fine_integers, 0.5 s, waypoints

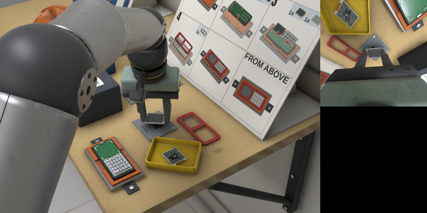R 534 424 32, 9 11 -99, -78 63 0, 41. Camera 213 -173 571, 39 69 -61, 85 -52 -5
53375,42449,3187,-12942,27153,878,4086

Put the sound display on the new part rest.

53485,42425,2395,-12844,27101,838,3099
